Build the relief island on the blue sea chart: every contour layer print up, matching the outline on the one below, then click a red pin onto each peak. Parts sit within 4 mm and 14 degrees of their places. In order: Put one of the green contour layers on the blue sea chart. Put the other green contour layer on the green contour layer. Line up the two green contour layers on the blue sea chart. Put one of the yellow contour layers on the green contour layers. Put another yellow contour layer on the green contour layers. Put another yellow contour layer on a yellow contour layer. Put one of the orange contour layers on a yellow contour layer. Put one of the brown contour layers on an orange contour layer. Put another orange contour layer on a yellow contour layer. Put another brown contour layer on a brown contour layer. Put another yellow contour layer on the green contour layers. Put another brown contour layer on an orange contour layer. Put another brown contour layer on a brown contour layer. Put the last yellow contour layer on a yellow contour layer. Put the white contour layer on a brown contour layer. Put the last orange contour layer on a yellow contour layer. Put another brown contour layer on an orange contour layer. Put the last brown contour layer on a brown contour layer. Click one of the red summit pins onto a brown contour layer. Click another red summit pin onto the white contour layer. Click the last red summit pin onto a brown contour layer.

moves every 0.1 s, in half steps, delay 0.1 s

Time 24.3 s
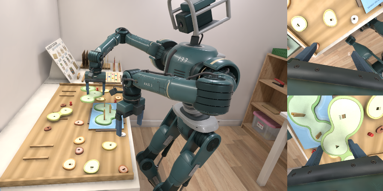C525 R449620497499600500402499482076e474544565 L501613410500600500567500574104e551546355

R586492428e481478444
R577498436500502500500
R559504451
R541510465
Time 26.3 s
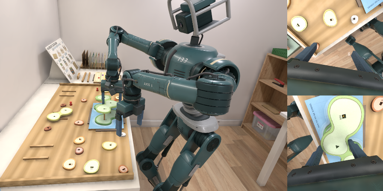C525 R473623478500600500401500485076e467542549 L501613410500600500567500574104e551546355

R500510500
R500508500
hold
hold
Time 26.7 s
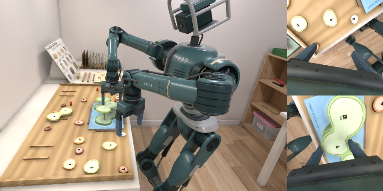C525 R473625478500600500401500485076e467542548 L501613410500600500567500574104e551546355

hold
hold
R500502502
R500504502
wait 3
R500502502
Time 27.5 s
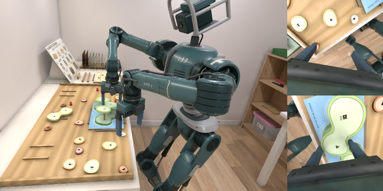C525 R473625478500600499401500485076e467543548 L501613410500600500567500574104e551546355

R500504502
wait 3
R500504500
hold
R500504500500500498500
hold
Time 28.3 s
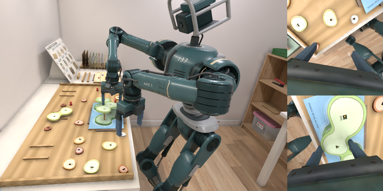C525 R473625478500600500401500485076e467543548 L501613410500600500567500574104e551546355

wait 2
R500502502
R502502502
R502504498
hold
R500502498
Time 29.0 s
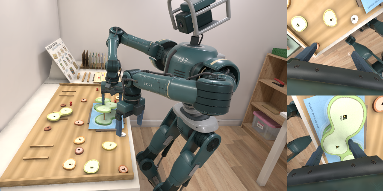C525 R473626478500600499401500485076e467543548 L501613410500600500567500574104e551546355

R500502500
hold
R500504500500502500500
R500504500500504500500
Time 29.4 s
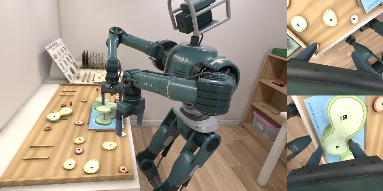C525 R473626478500600500401500484076e467543548 L501613410500600500567500574104e551546355

R500506500500506498500
hold
R498504500
hold
R496504502
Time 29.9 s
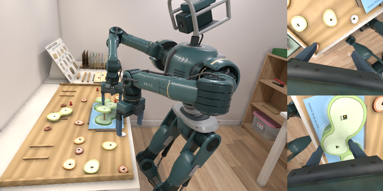C525 R473626478500600500401500485076e467543548 L501613410500600500567500574104e551546355

R496504504
R498502504
R500504504
hold
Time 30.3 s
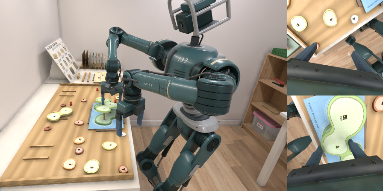C525 R473626478500600499401500485076e467543549 L501613410500600500567500574104e551546355

R502504506
R504504504
R506504504
R506504502502504498500
